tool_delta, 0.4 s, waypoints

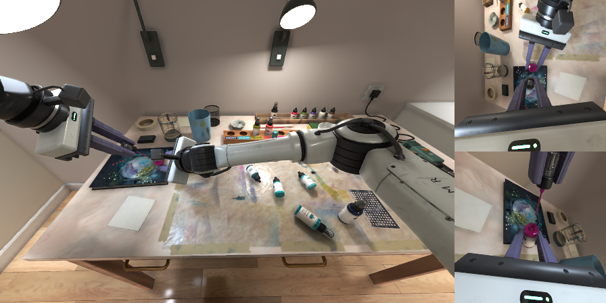R -227 386 372, -68 55 48, 17 -52 83, 32. L -271 270 314, 17 86 49, 22 45 -87, 23. Base. Head -2 42. Camera 460, 0 67 74, 100 0 0

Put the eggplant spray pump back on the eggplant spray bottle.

R500500500500500500493 L513510498498506500494 B500500500 E500500
